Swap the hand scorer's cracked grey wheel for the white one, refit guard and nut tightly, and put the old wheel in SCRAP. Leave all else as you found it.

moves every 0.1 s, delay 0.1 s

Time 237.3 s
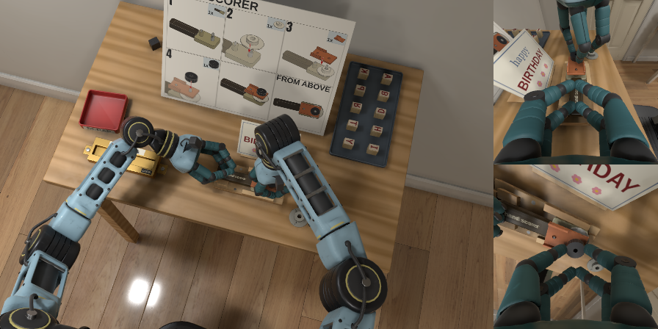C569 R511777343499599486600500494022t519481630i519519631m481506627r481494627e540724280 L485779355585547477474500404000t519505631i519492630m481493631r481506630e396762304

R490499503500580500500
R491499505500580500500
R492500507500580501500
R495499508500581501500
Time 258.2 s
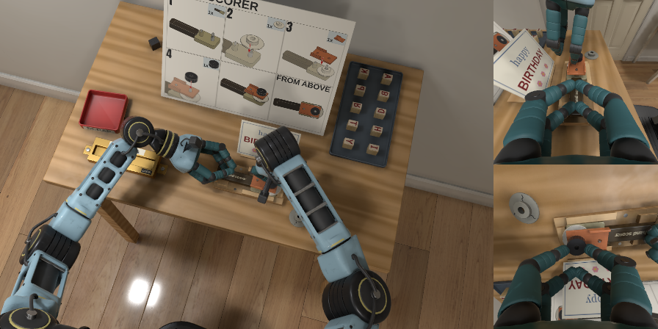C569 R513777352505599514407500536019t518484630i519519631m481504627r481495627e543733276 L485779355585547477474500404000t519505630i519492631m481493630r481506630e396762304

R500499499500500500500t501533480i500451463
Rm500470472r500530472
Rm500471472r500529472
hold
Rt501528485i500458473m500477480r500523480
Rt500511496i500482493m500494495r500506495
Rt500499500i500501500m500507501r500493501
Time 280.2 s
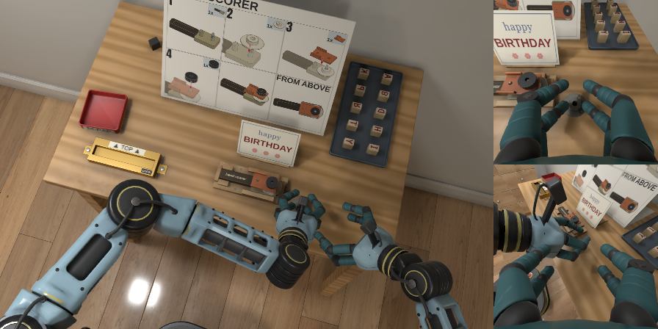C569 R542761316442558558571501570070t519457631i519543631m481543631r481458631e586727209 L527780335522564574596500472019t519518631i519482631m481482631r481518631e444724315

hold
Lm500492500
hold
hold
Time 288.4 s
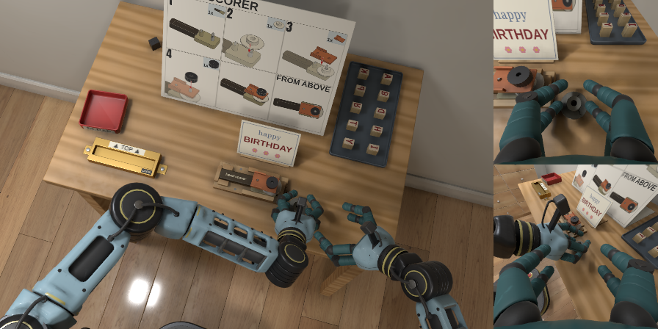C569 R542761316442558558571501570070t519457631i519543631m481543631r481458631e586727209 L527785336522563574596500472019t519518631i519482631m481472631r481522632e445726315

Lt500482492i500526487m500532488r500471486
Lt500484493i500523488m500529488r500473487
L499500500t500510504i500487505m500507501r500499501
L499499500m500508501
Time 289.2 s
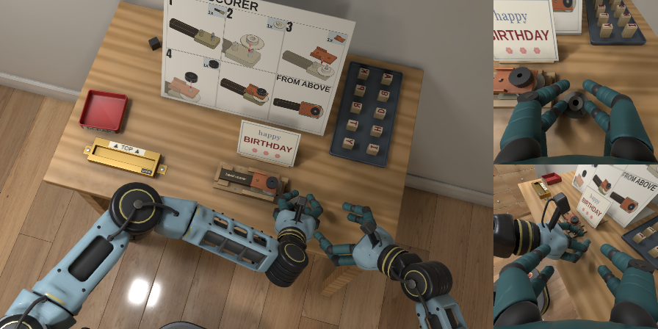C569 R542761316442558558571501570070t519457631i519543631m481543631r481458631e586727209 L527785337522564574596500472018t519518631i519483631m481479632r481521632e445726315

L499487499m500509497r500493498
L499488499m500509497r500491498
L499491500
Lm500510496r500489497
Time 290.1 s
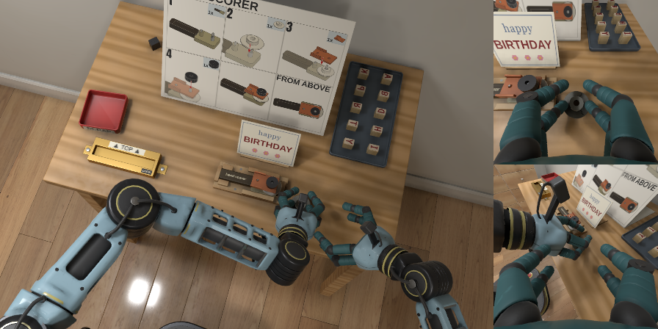C569 R542761316442558558571501570070t519457631i519543631m481543631r481458631e586727209 L527780337522563574596500472019t519518631i519482631m481479632r481522632e444723316

L498496500r500485495
L498491502m500513495r500484495
L494480507500499500500m500514495
L488467514500498500500m500515495r500483494
L477457522r500483494
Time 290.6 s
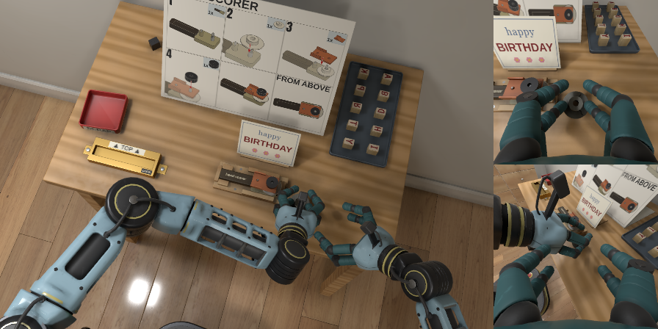C569 R542761316442558558571501570070t519457631i519543631m481543631r481458631e586727209 L526777338522564574596500472019t519518631i519482631m481479632r481521632e442721317

L462454531500498500500m500516494r500482493
L447460537500498500500m500517494
L435471541r500481493
L427484541m500518494
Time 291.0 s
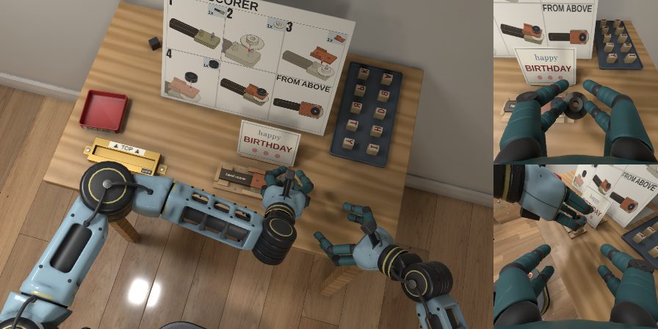C569 R542761316442557558571501570070t519457631i519543631m481543631r481458631e586727209 L515764347520564574597500474019t519518631i519482631m481479632r481521632e427713324

L423495539m500519493r500480492
L421502538
L420506537m500520493r500479492
L419507537m500521493
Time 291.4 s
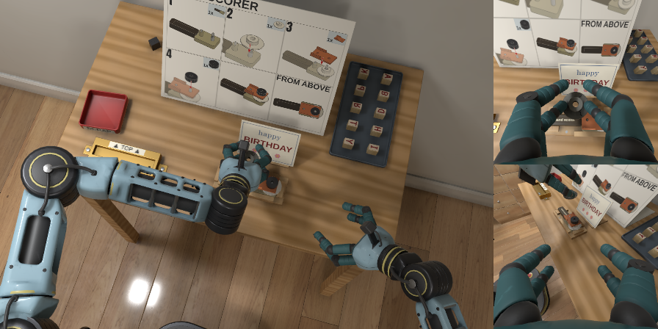C569 R542761316442558558571501570070t519457631i519543631m481543631r481458631e586726209 L492762360520563575597500474019t519518631i519482631m481479632r481521632e402711326

L419508536m500522492r500478491
L419508536
L420508536m500523491r500477491e435501472
L420508536e442501469
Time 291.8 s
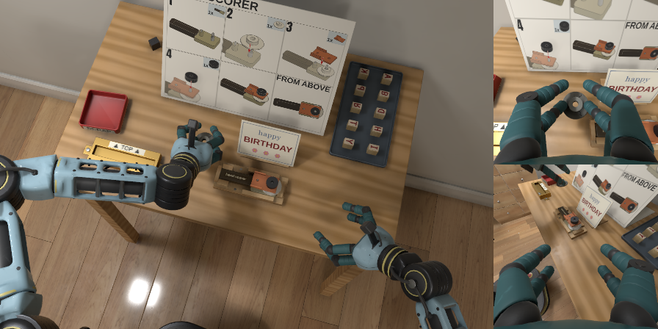C569 R542761316442558558571501570070t519457631i519543631m481543631r481458631e586726209 L467764372520564574597500474019t519518631i519482631m481479632r481521632e379712320

L421507536m500524491r500476490e447501467
L421507536m500525490e454502466
L421507536r500475490e460502468
L422508536m500526490r500475489
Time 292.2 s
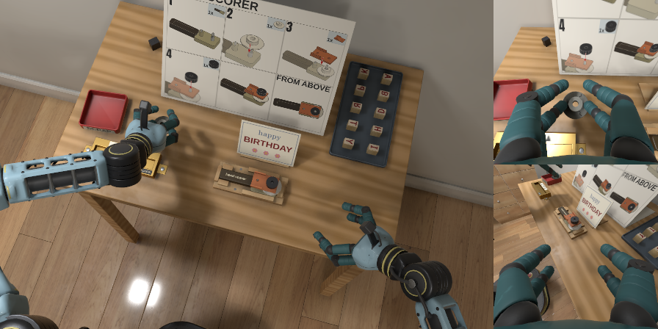C569 R542761316442558558571501570070t519457631i519543631m481543631r481458631e586726209 L445766383520564574597500474019t519518631i519482631m481479632r481521632e366712312

L423510534m500526489r500474489
L429511532m500527489
L439514527r500473488
L454516520m500528488
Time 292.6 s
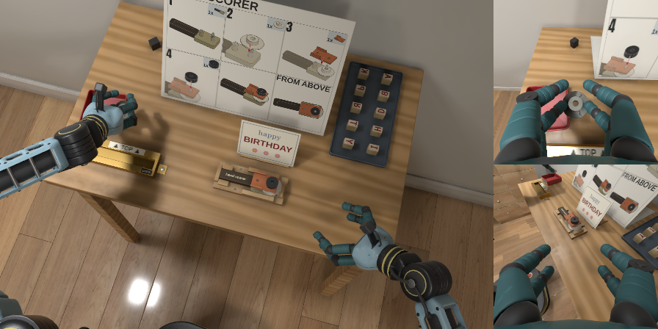C569 R542761317443558558571501570070t519457631i519543631m481543631r481458631e586726209 L419770396520564574597500474019t519518631i519482631m481479632r481521632e356714301

L470518513r500472488
L483515506m500529487r500472487
L492510502r500471487
Lm500530487
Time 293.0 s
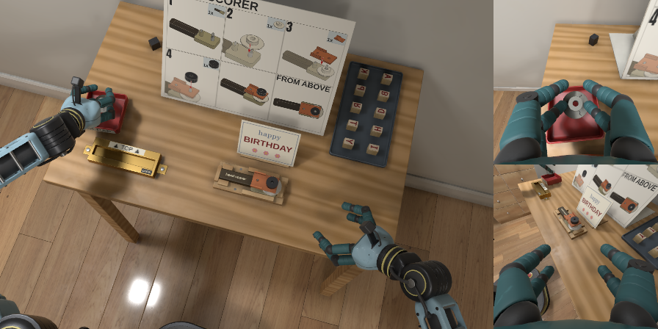C569 R542761317443558558571501570070t519457631i519543631m481543631r481458631e586726209 L409776400520564574597500474019t519518631i519482631m481479632r481521632e355715301

Lm500530486r500470486
Lm500531486
Lm500532485r500469486
Lr500469485
Lr500468485
Lm500533484
L501499499r500467484
Lm500534483
Lr500467483
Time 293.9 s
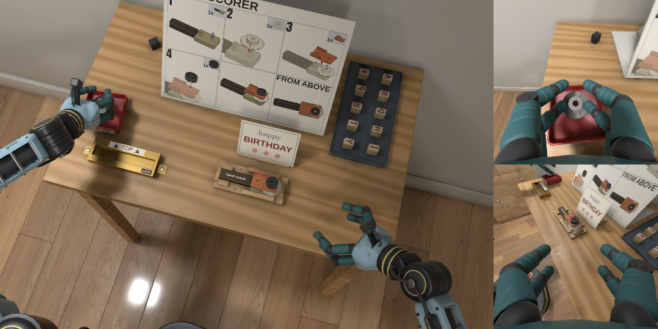C569 R542761317443558558571501570070t519457631i519543631m481543631r481458631e586726209 L408776400520564575597500475019t519518631i519482631m481479632r481521632e355715301

Lm500535482r500466483
hold
Lm500536481r500465482
L500500499
L500504499m500537481r500464481
L500510500m500537480
L500516500m500538480
L500518500m500538479r500463480
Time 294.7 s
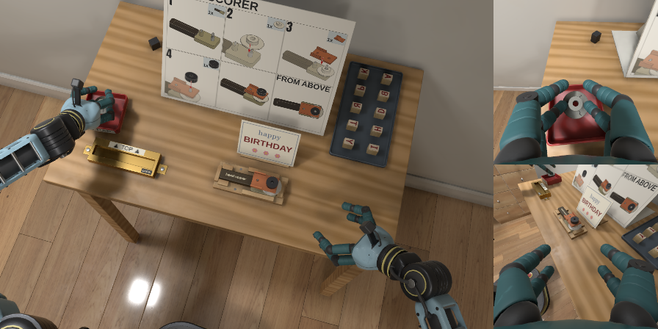C569 R542761317443558558571501570070t519457631i519543631m481543631r481458631e586726209 L408778400520564575597500475019t519518631i519482631m481479632r481521632e356715302

L500517499
L500513499m500539478r500462479
hold
L500503499t500505500i500495500m500535480r500466481
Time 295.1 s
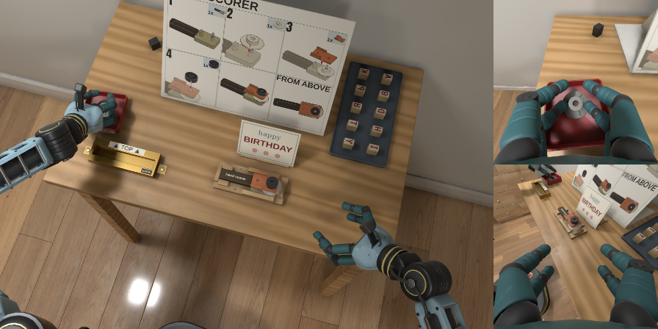C569 R542761317443558558571501570070t519457631i519543631m481543631r481458631e586726209 L409784401520564575597500475019t519518631i519482631m481479632r481521632e357717303

Lt500511500i500489500m500529484r500472484
L500499499m500527484r500473485
Lm500526485r500475486
Lm500524487r500476487
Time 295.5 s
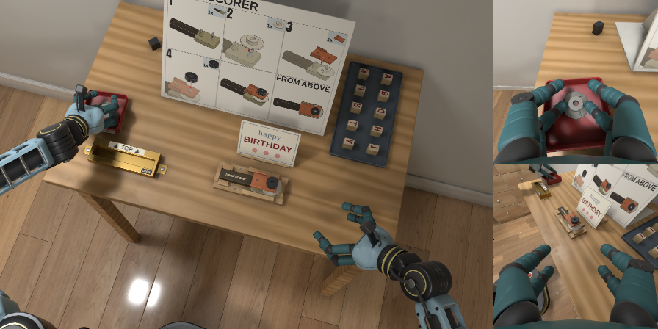C569 R542761317443558558571501570070t519457631i519543631m481543631r481458631e586726209 L409784401520564575597500475038t519528631i519473631m481479631r481521631e357717303

Lm500523488r500477488
Lm500522489r500478489
Lm500521490r500479490
Lm500519491r500480491
Lm500518492r500481492
Lm500517493r500482493
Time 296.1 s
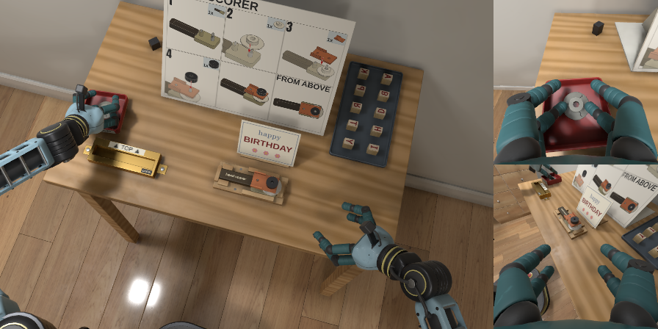C569 R542761317443558558571501570070t519457631i519543631m481543631r481458631e586726209 L409784401520564575597500475041t519529631i519471631m481479629r481522629e357717303

Lm500516494r500483493
Lm500515495r500484494
Lm500513496r500486495
Lm500512496r500487496
Lm500511497r500488496
Lm500509497r500489497
Lm500508498r500491498
Lm500507498r500492498
Lm500506499r500494499
Lm500504499r500495499
Lm500503500r500496499
Lm500502500r500498500
Lm500501500r500499500
Lm500499500r500501500
Lm500498501r500502501
Lm500496501r500505501
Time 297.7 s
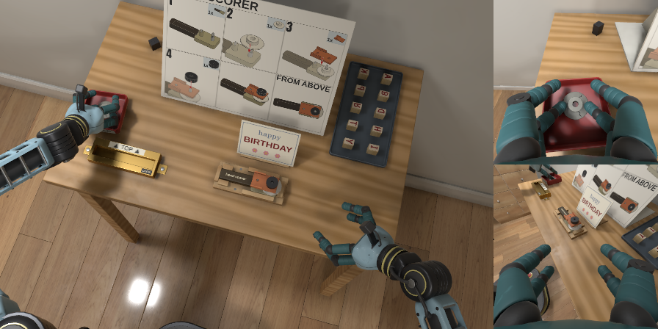C569 R542761317443558558571501570070t519457631i519543631m481543631r481458631e586726209 L409784401520564575597500475041t519529631i519471631m481478630r481521630e357717303

Lm500495501r500506501
Lm500495501r500506501
hold
Lm500498500
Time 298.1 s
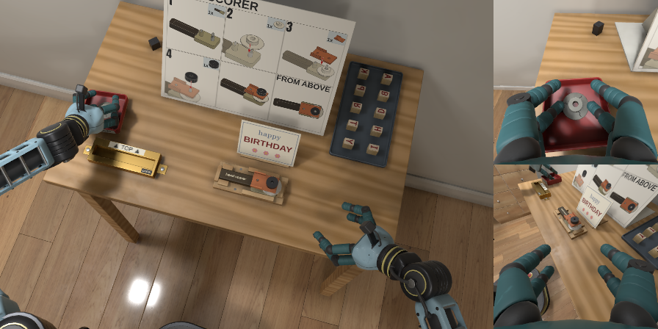C569 R542761317443558558571501570070t519457631i519543631m481543631r481458631e586726209 L409784401520564575597500475041t519529631i519471631m481473631r481527631e357717303

Lr500501500
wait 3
L499494499
L499488499
L500479499
L500474497
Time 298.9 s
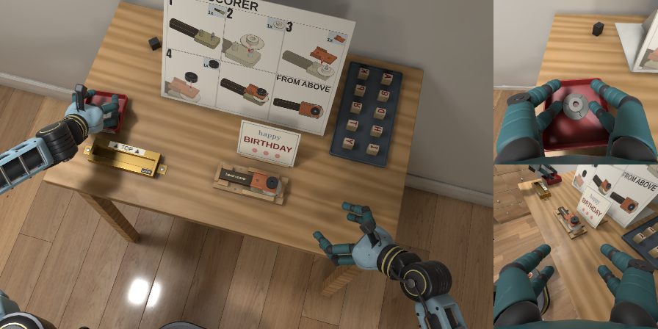C569 R542761317443558558571501570070t519457631i519543631m481543631r481458631e586726209 L408782401520564575597500475041t519529631i519471631m481472631r481529631e356716302

L499472493
L497472489t500506500i500494500m500494500r500506500
L496472483t500509500i500490500m500490500r500510500
L494470476
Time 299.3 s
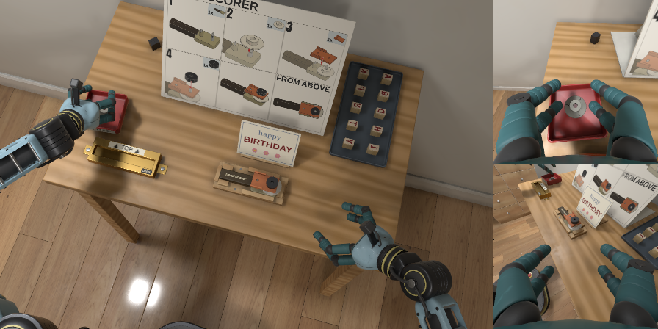C569 R542761317442558558571501570070t519457631i519543631m481543631r481458631e586726209 L408773399520564575597500475046t519532631i519469631m481469631r481531631e353715298

L492465466
L489459457t500502500i500498500r500502500
L489459453500500500500
L489462455e483506456
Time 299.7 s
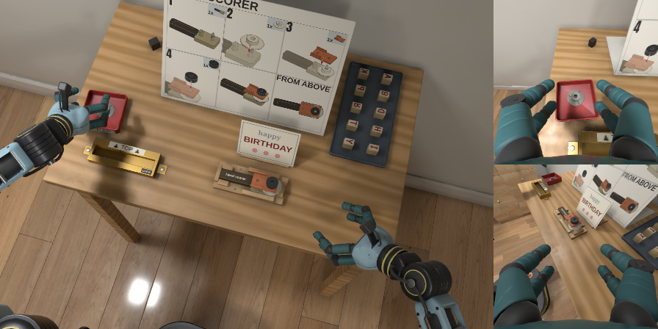C569 R542761317442558558571501570070t519457631i519543631m481543631r481458631e586726209 L405762388519563575597500475059t519538631i519462631m481462631r481538631e346714286

L492471464
L494480475
L497488486
L498494493
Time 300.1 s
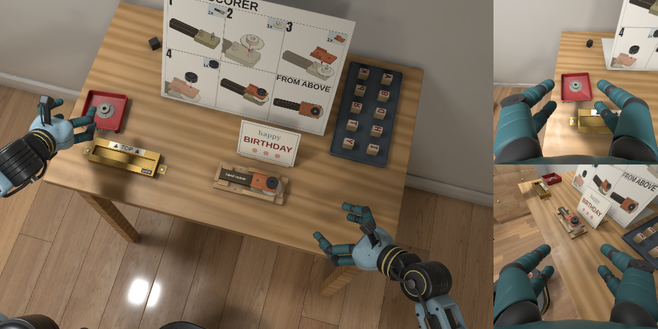C569 R542761316442558558571501570070t519457631i519543631m481543631r481458631e586727209 L403753377519563575597500475059t519538631i519462631m481462631r481538631e343716277

L500497497500500500500
L500499498
hold
hold
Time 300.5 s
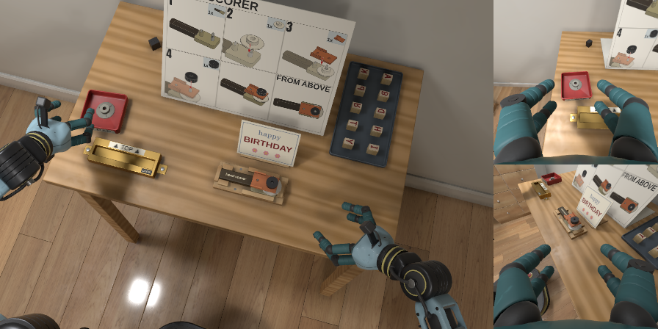C569 R542761317443558558571501570070t519457631i519543631m481543631r481458631e586727209 L402752376519563575597500475059t519538631i519462631m481462631r481538631e343716276

hold
hold
hold
hold
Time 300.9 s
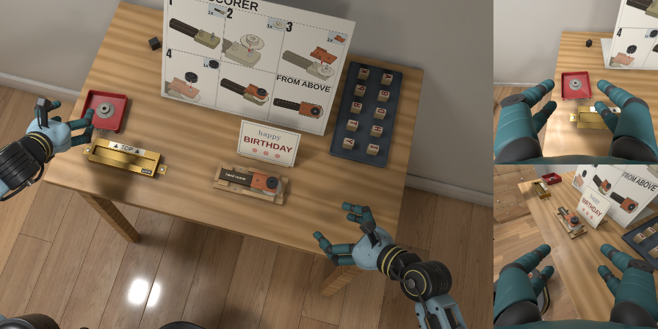C569 R542761317443558558571501570070t519457631i519543631m481543631r481458631e586727209 L402752376519563575597500475059t519538631i519462631m481462631r481538631e343716276

hold
hold
hold
hold
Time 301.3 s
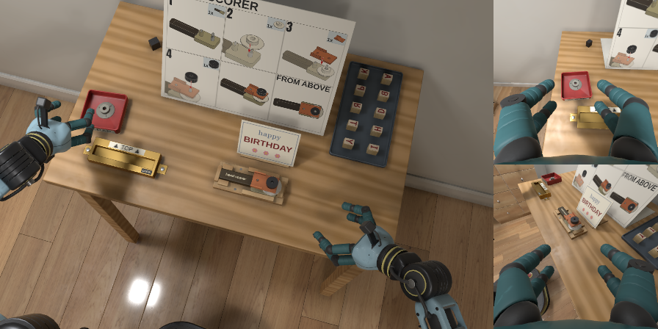C569 R542761317443558558571501570070t519457631i519543631m481543631r481458631e586727209 L402752376519563575597500475059t519538631i519462631m481462631r481538631e343716276

done
